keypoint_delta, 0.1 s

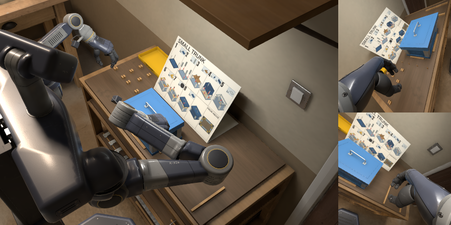R -52 956 713, 0 100 1, 82 -1 58, 24, tips 15 27 124, 24 66 125, 6 66 125, -10 41 66, -21 38 59. L -285 1002 1152, 0 100 -1, -100 0 8, 34, tips 15 -22 124, 24 -72 126, 6 -71 125, -10 -40 66, -22 -39 60. Base. Camera 1222, 0 76 65, 100 0 0

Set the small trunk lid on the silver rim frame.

R501497495497501494504501500t500500500r500500500l500500500 L500500500495501501504501501t500500500i500500500m500500500r500500500l500500500 B500500500
